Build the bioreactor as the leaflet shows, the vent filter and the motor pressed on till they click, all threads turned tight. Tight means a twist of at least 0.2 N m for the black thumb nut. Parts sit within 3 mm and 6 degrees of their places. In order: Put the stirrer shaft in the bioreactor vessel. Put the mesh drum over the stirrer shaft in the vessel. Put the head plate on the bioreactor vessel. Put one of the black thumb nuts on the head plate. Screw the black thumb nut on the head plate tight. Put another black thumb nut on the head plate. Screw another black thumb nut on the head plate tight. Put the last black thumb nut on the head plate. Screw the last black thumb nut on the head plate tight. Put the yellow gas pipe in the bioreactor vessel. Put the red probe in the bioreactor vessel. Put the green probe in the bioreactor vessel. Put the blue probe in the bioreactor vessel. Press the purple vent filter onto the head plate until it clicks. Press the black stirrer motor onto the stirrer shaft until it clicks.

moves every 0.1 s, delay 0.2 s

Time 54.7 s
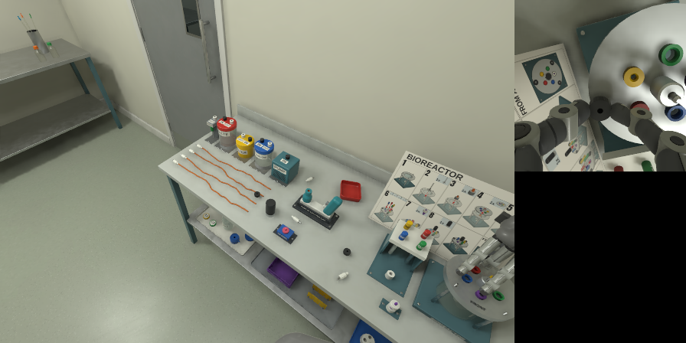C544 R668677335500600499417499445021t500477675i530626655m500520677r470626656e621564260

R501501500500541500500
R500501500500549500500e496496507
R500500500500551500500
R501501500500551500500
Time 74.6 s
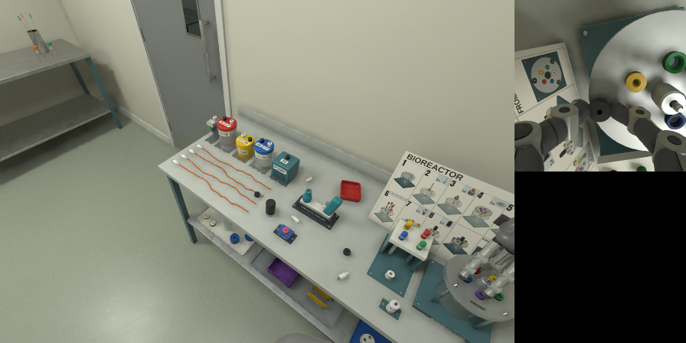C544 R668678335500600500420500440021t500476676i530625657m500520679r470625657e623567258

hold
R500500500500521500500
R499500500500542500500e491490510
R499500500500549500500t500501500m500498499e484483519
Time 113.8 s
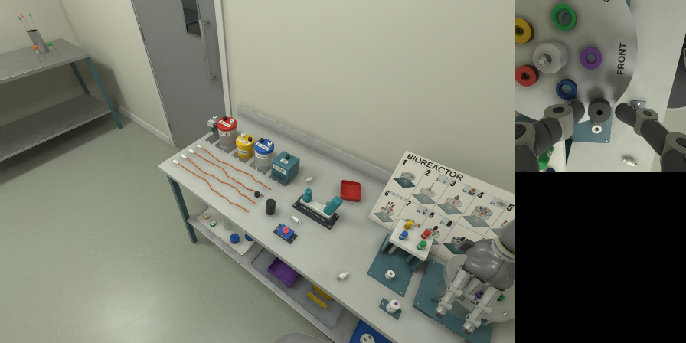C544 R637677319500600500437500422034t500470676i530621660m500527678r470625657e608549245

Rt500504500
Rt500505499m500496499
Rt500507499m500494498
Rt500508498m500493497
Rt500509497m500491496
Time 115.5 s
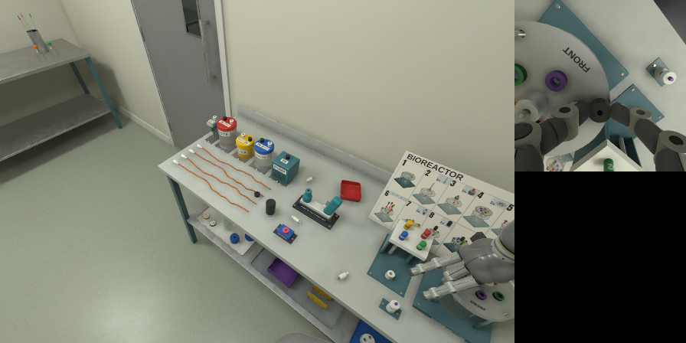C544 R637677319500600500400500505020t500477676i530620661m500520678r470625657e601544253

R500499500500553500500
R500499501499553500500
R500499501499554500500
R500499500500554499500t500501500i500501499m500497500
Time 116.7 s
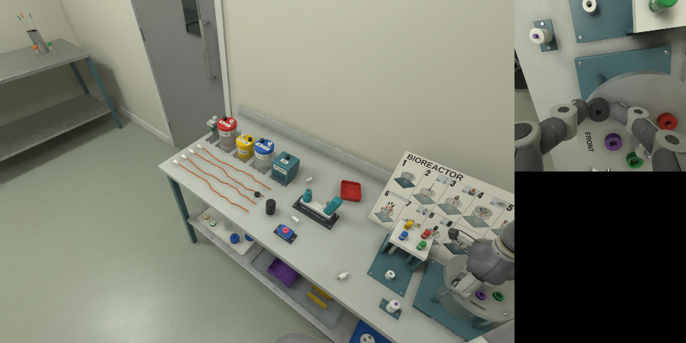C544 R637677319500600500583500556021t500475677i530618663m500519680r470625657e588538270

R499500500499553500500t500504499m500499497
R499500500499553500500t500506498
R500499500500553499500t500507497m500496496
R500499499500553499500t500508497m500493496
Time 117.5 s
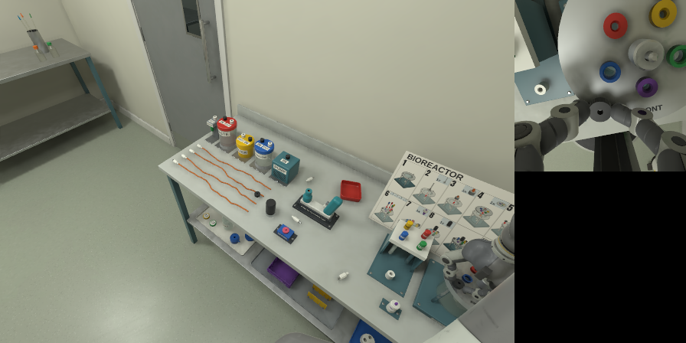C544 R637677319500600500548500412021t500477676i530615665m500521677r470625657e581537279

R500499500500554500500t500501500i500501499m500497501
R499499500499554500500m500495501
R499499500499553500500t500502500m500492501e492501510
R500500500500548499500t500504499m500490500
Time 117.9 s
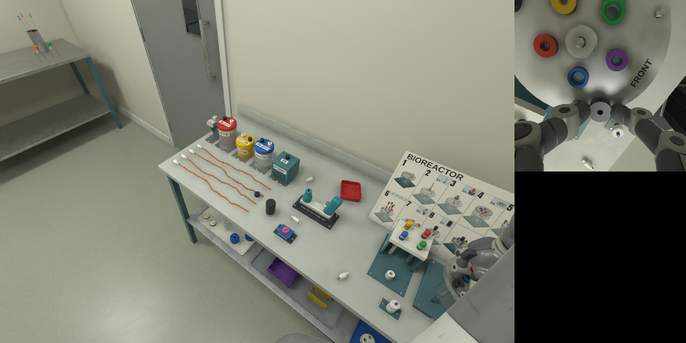C544 R637677319500600500467500405021t500477676i530615665m500521678r470625657e577538284

R500500500500534499500t500506499m500489498
R500501500500522500500t500508498m500488496
R500501501500518500500
R500501500500518500500
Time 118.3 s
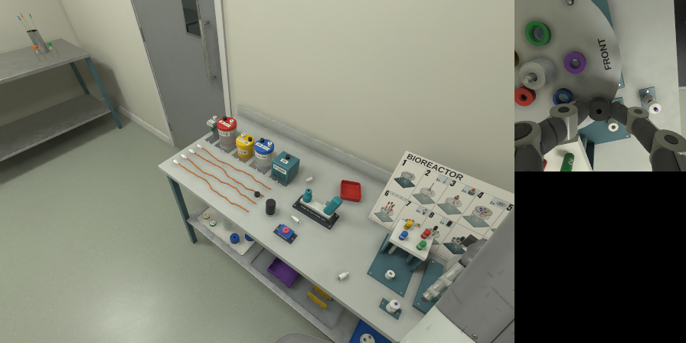C544 R637677319500600500414500448021t500475677i530613667m500519681r470625657e574538288

R500501500500518500500t500503499i500501499m500499497e488505518
R500501500500515500500t500504497m500502497e482507525
R500500501500508499500t500506496m500503497
Rt500507496m500499497
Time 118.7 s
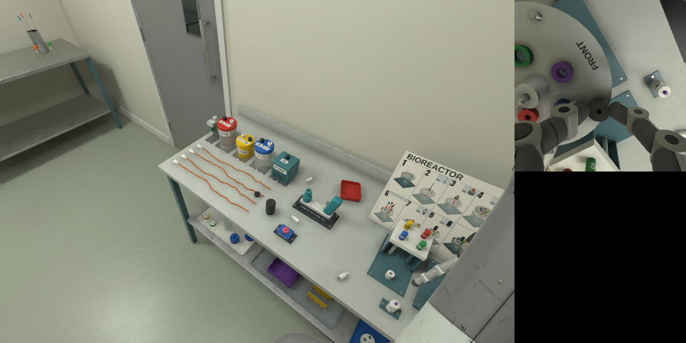C544 R637677319499600500403500475021t500476677i530612668m500520680r470625657e571539292

Rt500507497m500495498
Rt500507498m500491499
Rt500504499i500503498m500493500
Rt500501500i500501499m500499500e497501503
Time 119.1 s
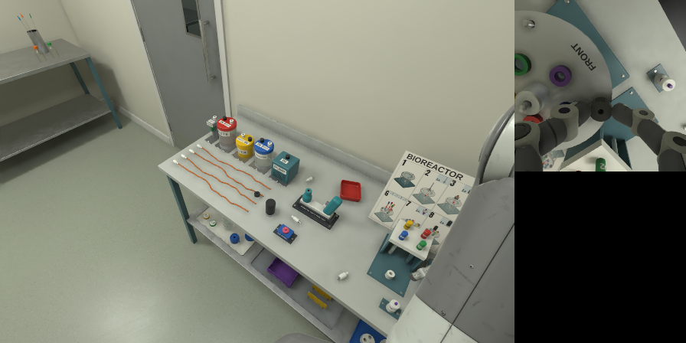C544 R637677319500600500401500483022t500477675i530609670m500523677r470625657e568540296

R499498499500493500500t500499500i500501500m500503499
R499498499500471500500t500498500m500504499
R500498499500452500500t500498499i500499501m500504499
R501497500500445500500i500499501m500502500
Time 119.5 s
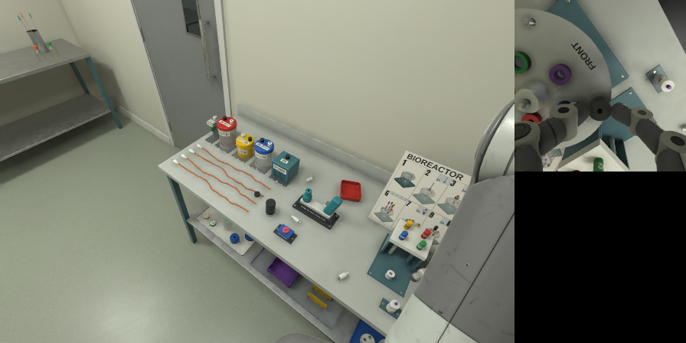C544 R637677319500600500402500478023t500476676i530610669m500522678r470625657e568540296

R500497500500444500500
R500497500500445500500t500498500i500505496
R501497500500446500500t500497501i500508494m500501501
R501498500500447500500i500506496
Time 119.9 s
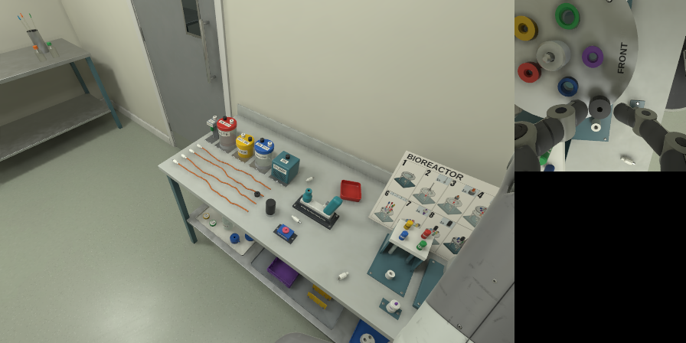C544 R637676319500600500448500415028t500474675i530609670m500525677r470625657e572538290

R500499500500446500500i500512490m500501501
R500500500500446500500i500509493m500501500
R500500500500447501500t500499500i500508493m500501500
R501500500500447501500i500505495e511499488
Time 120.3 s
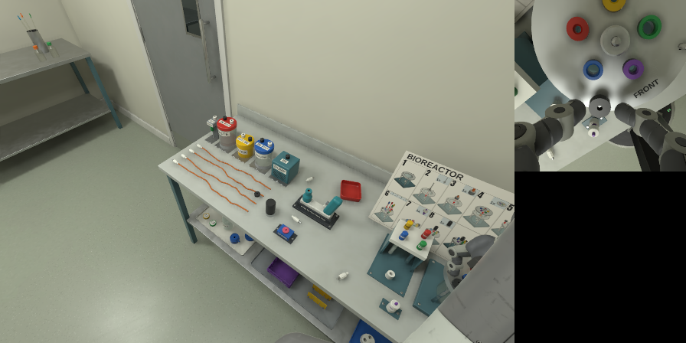C544 R637675319500600500529500404032t500471676i530615665m500527678r470625657e575537285

R501500500500447500500
R500500500500447500500i500503498
R499500501500447500500
R500500501500447500500
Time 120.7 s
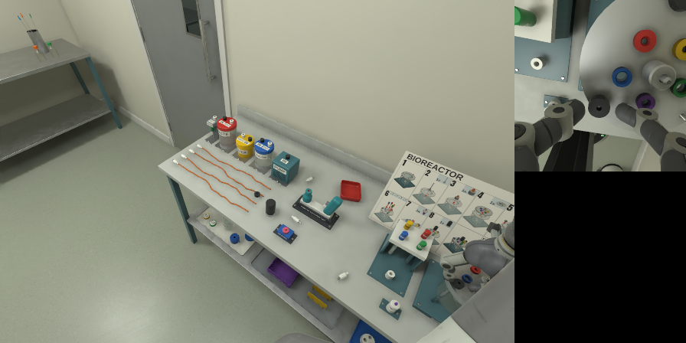C544 R637675319500600500594500467034t500471676i530623658m500527678r470625657e579537279

R500500500500447501500
R500500500500447501500
R500500500500447500500
R500500500500447500500
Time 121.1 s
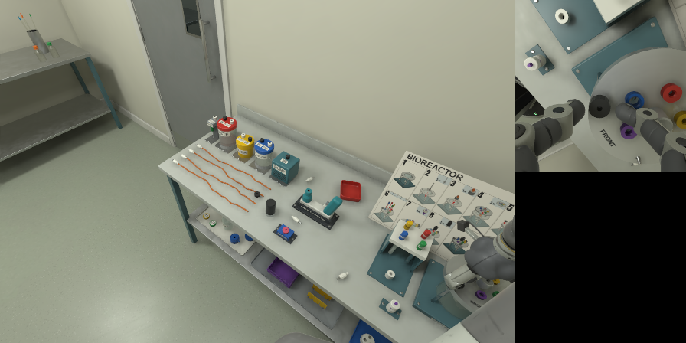C544 R637675319500600500593500537034t500471676i530625657m500527678r470625657e582537276

R499500500500446501500
R500500500500446501500e510502487
R500500500500447500500
R500500500500447500500
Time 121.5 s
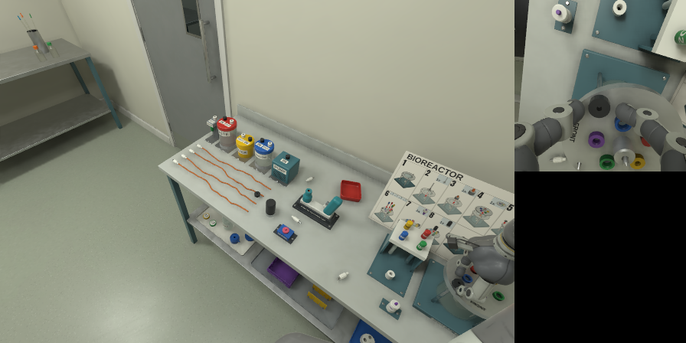C544 R637675320500600500534500594034t500471676i530625657m500527678r470625657e585537272

R499500500500447500500
R500500500500447500500
R500500499500447500500
R500500499500447501500
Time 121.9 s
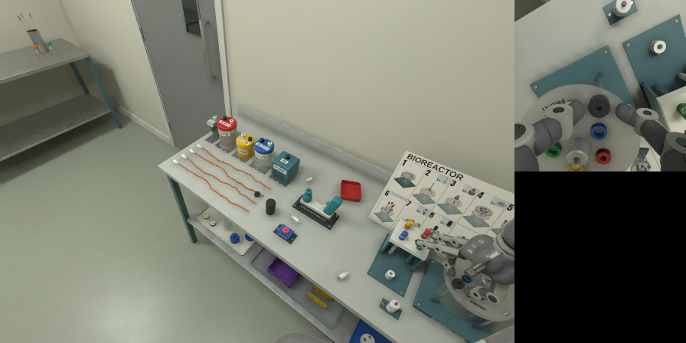C544 R637675319500600500445500583034t500471676i530625657m500527678r470625657e589538266

R499500500500447501500
R500500500500447500500
R500502499500447500500e512505486
R500504499500448500500
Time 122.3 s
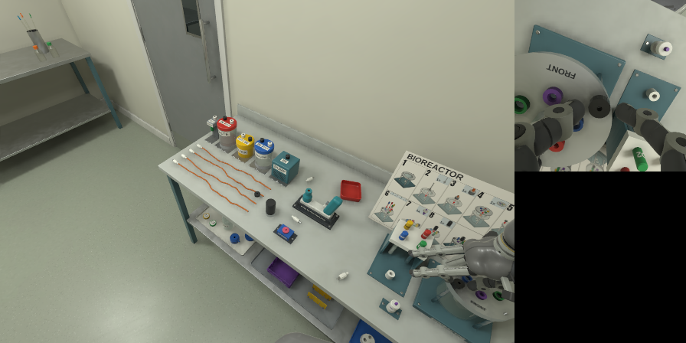C544 R637675319500600500403500526034t500471676i530625657m500527678r470625657e592539262

R501503500500460500500
R500502500500474500500
R499501501500480500500
R500502500500482500500t500499501e509505491
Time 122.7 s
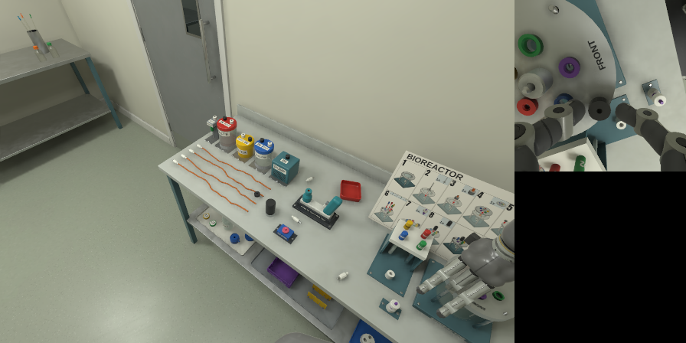C544 R637676319500600500412500453033t500471675i530625657m500527678r470625657e596541258

R500503500500482501500e522514477
R500503499500483501500t500498501e533525464
R501501499500490500500e524520473
R501499500
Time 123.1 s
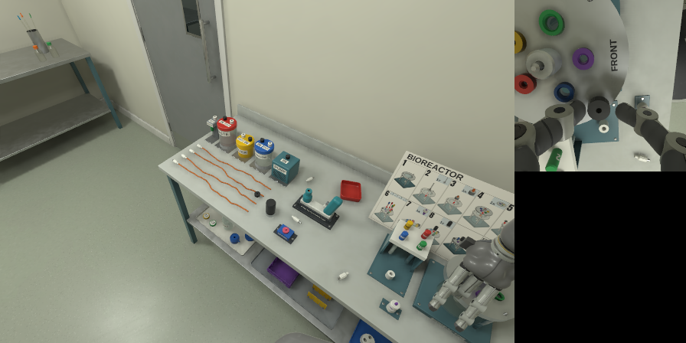C544 R637677319500600500432499426034t500471676i530625657m500527678r470625657e606548247

hold
R500500501500500500500
hold
Rt500507500m500491500
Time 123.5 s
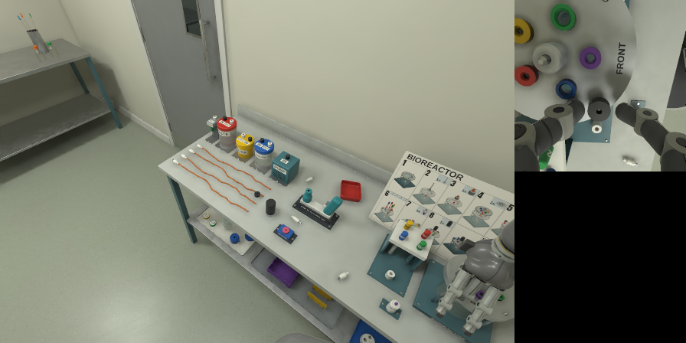C544 R637677319500600500437500423034t500470676i530625657m500527678r470625657e608549245

R499500500
hold
hold
Rt500505499m500496500
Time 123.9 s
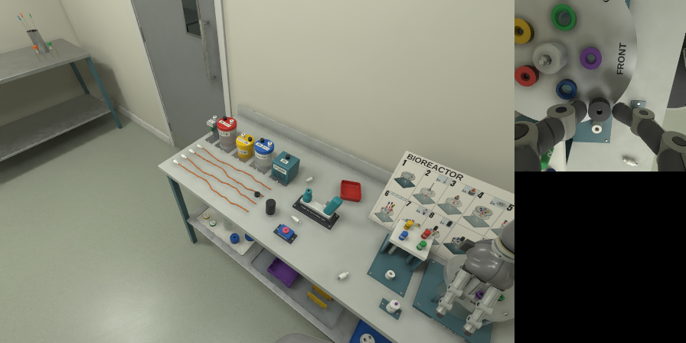C544 R637677319500600500437500423024t500474676i530625657m500522678r470625657e608549245

Rt500507498m500494499
Rt500509498m500492499
Rt500510497m500490498
Rt500510496m500489497
Rt500511495m500488495
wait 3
R500500500500522500500
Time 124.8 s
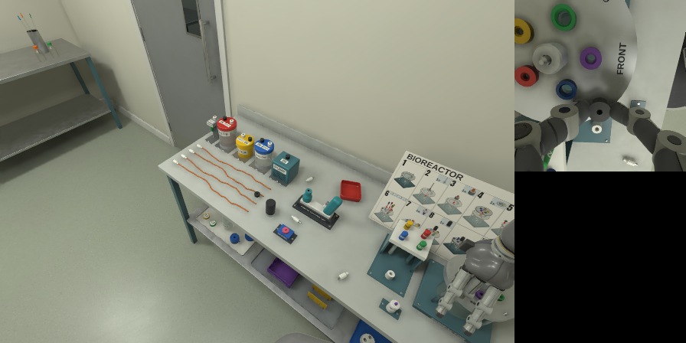C544 R637677319500600500437500423020t500477676i530625657m500520679r470625657e608550245

R499500500500544500500
R499500500500551499500e484486517
R499499500500552499500
R499499500500552500500
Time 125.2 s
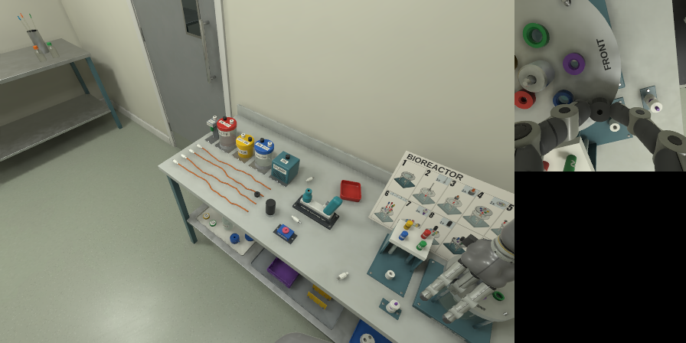C544 R637677319500600500406500465020t500477675i530625657m500520678r470625657e604546250

R500500500500553500500
R500499500500554499500
R499499500500554499500
R500499501500553500500
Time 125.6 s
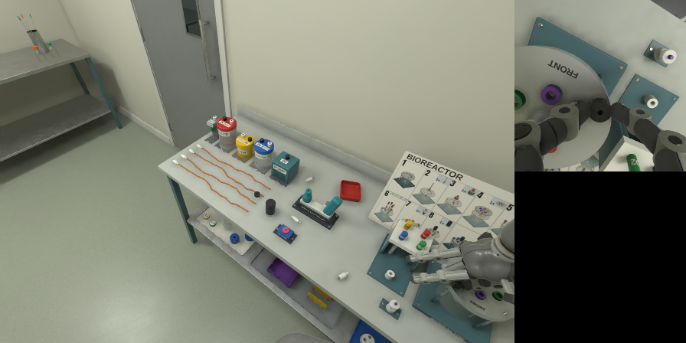C544 R637677319500600500406500535020t500477675i530625657m500520678r470625657e600543255

R500499500500553500500
R500499500500553499500
R500499501500553499500
R500499501500553500500
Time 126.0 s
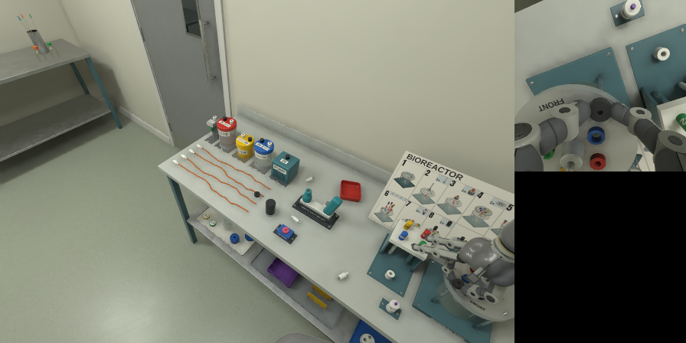C544 R637677319500600500463500593020t500477675i530625657m500520678r470625657e595541261

R501499500500553500500
R500499500500553500500
R500499500500554500500
R501499500500553500500e493499508
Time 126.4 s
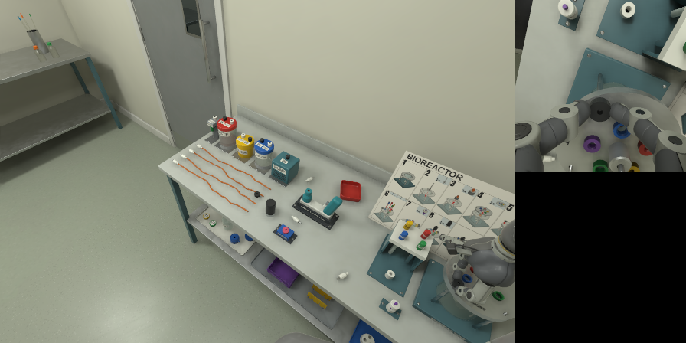C544 R637677319500600500544500590020t500477675i530625657m500520678r470625657e591539266

R501499500499553500500
R500499500499553500500
R500499500500554499500
R500499499500554499500
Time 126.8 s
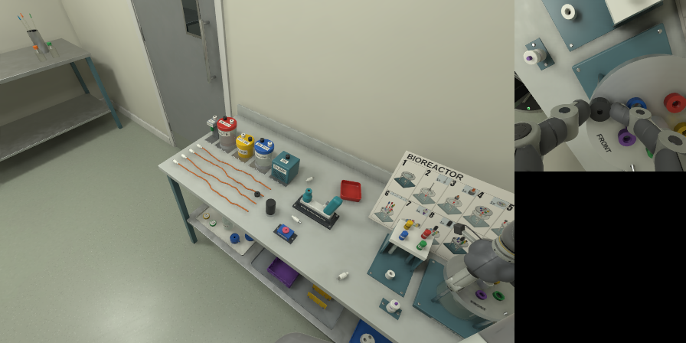C544 R637677319500600500596501528020t500477675i530625657m500520678r470625657e587538271

R500499499500553500500
R500499500500553500500e495499507
R500499500500553500500
R500499499500553500500
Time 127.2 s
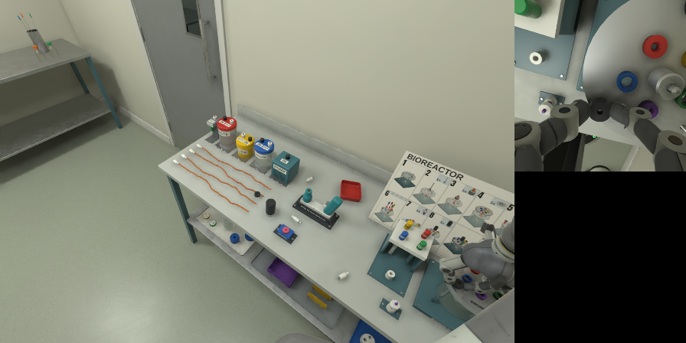C544 R637677319500600500579500439020t500477675i530625657m500520678r470625657e583537276

R500499499500553500500
R500499499500554500500
R499499500500554500500
R499499500500553500500
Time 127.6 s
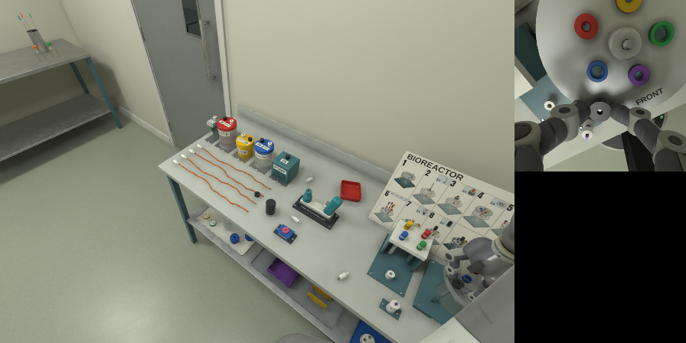C544 R637678319500600500519500402020t500477675i530625657m500520678r470625657e580537280

R499499500500553500500e493501508
R499499500500553500500
R499499500500548500500
R499499500500534500500
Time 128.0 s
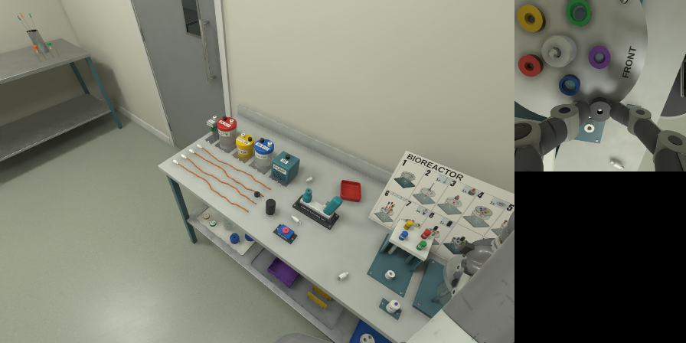C544 R637677319500600500440500420020t500477675i530625657m500520678r470625657e577538285

R499499500500522500500
R499499500500518500500
R499499500500518500500
R499499500500518500500e487504517
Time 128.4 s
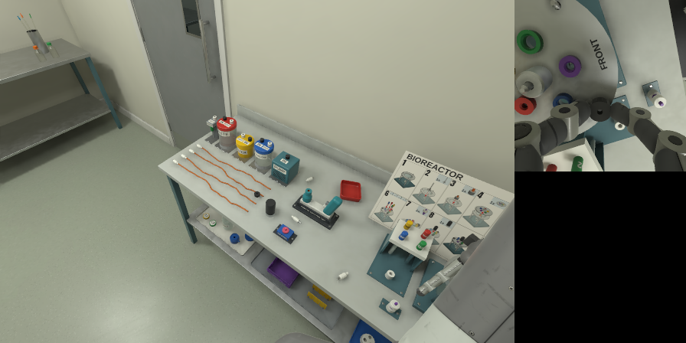C544 R637677319500600500409500458020t500477675i530625657m500520678r470625657e574538289

R499499500500515500500e481506525
R499498501500508499500
hold
R499499500500500500500
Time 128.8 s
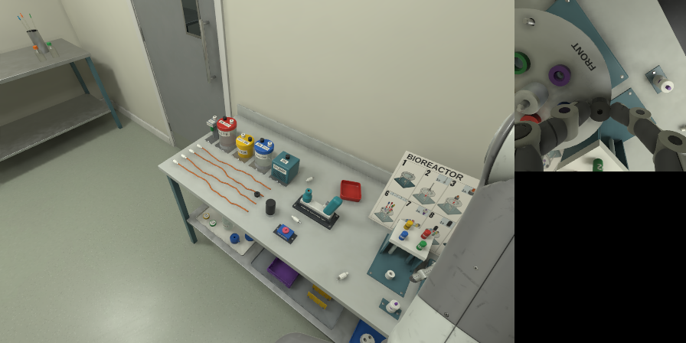C544 R637678319500600500402500482020t500477675i530625657m500520678r470625657e570540295

hold
R499498500t500500501m500499500
Rt500500501e496500502
R499497500500492500500t500499500m500501500
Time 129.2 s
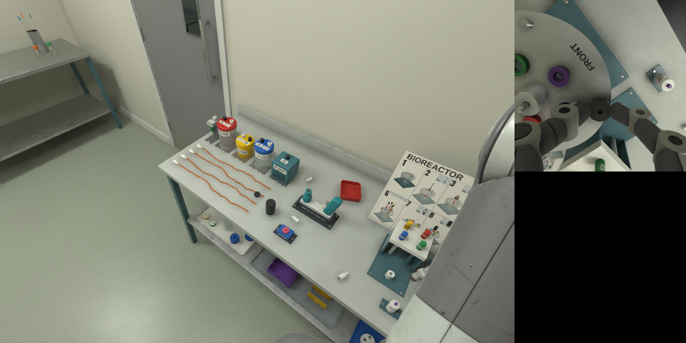C544 R637678319500600500401500483020t500477675i530625657m500520678r470625657e569540296

R500498500500471500500t500499499m500502500
R501498499500452500500t500498499m500504500
R501497499500444500500t500496499m500507499
R500497500500444500500m500505499
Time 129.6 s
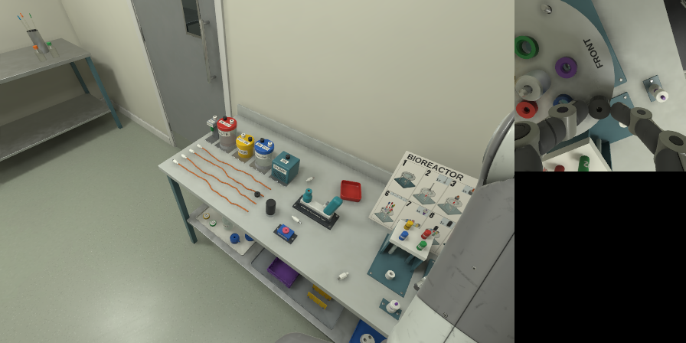C544 R637677319500600500417500445026t500474676i530625657m500523679r470625657e570539294

R500497500500445500500
R501497500500446500500t500499500
R501498500500447500500
R500500500500447501500
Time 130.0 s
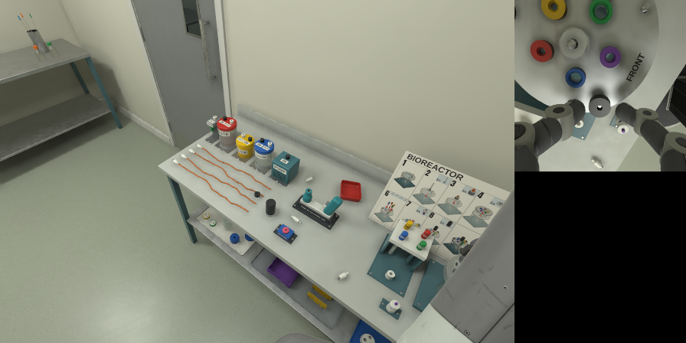C544 R637675319500600499478500403034t500471675i530625657m500528678r470625657e572538289

R500500500500447501500
R501500500501447500500
R500500500501447500500
R499500500500447500500e509499487
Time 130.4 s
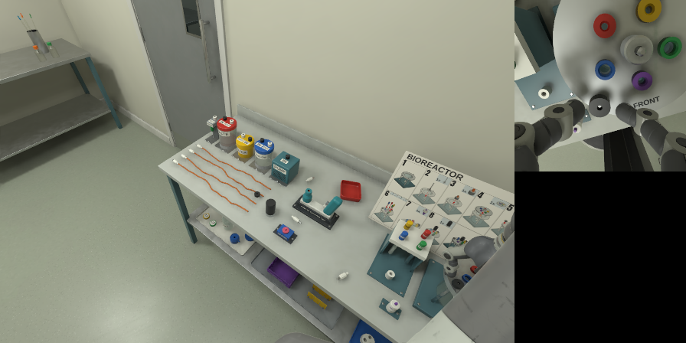C544 R637675319500600500565500424034t500471675i530625657m500528678r470625657e577537283

R500500500500447500500
R501500500500447501500
R500499500500447501500
R500500500500447500500
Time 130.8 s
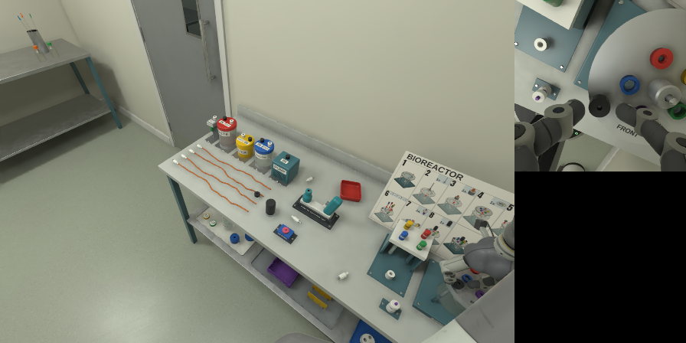C544 R637675319500600500599500487034t500471675i530625657m500528678r470625657e579536279

R499500500500447500500
R499500500500447500500
R500500500500447500500
R500500500500446500500
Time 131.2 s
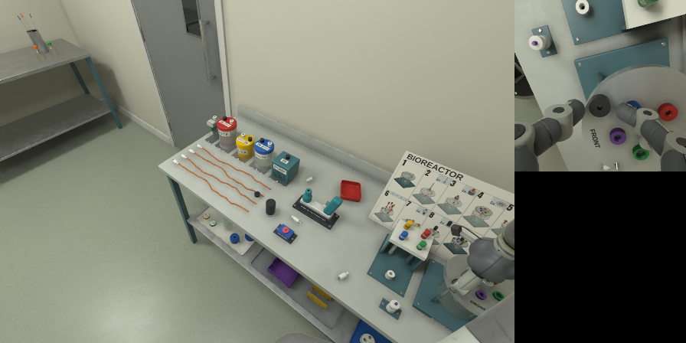C544 R637675319500600500577500564034t500471675i530625657m500528678r470625657e582537275

R500500500500447501500
R499500500500447501500
R500500500500447500500e509502488
R500500500500447500500
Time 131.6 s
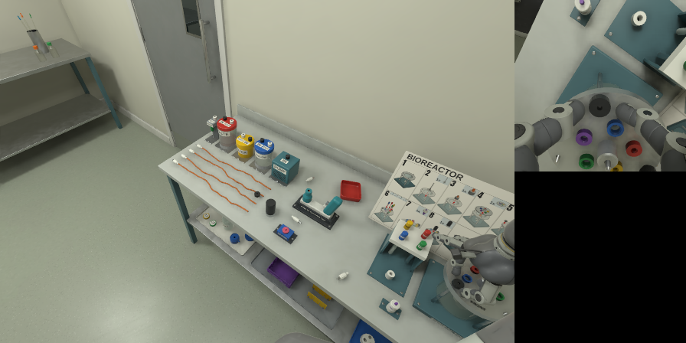C544 R637675319500600500504500600034t500471675i530625657m500528678r470625657e585537271

R500500500500447500500
R500500500500447500500
R499500499500447500500
R500500499500446500500
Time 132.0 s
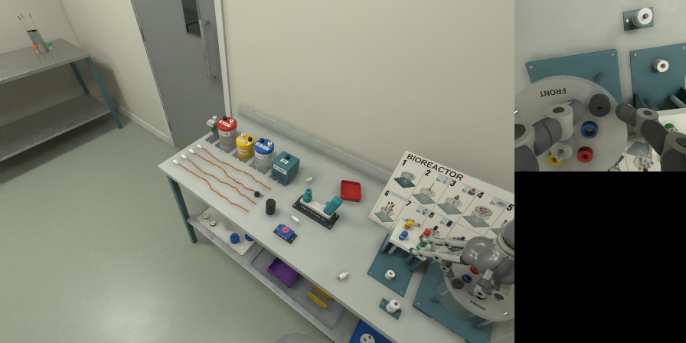C544 R637675319500600500429500570034t500471675i530625657m500528678r470625657e589538266

R500500500500446500500
R500502500500447500500
R500504500500449501500e514507487
R500503500500460501500e512506489
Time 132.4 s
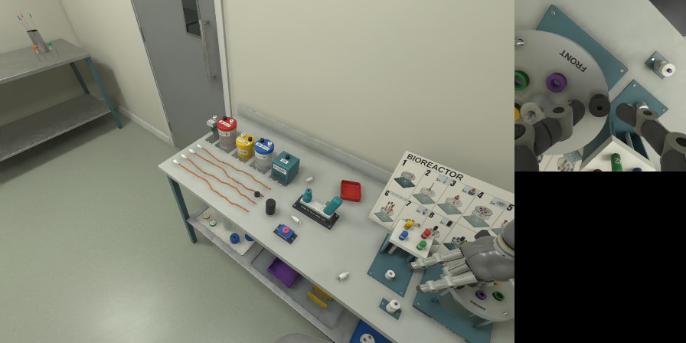C544 R637675319500600500400500494034t500471675i530625657m500528678r470625657e593539261

R500502500500474500500
R500501500500481500500
R500502500500482500500t500499501e509505491
R500503500500481500500e521514477
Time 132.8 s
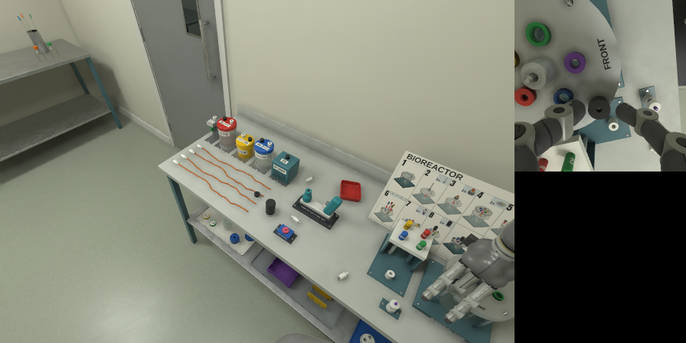C544 R637676319500600500418500443033t500471675i530625657m500528678r470625657e597541257

R500503499500483500500t500498501e532525464
R501500499500490500500e523520473
R501499500
hold
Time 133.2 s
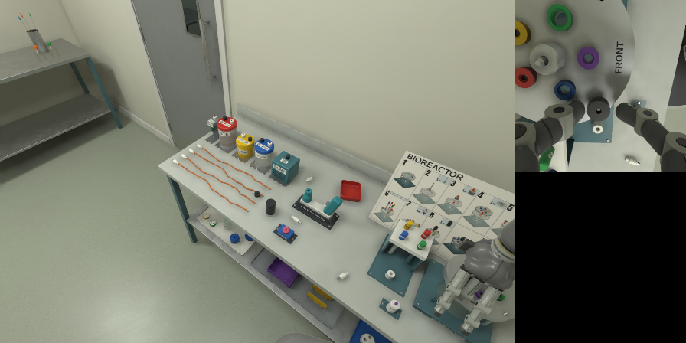C544 R637677319500600500436500423034t500470676i530625657m500528678r470625657e606548247

hold
Rt500507500m500491500
hold
hold
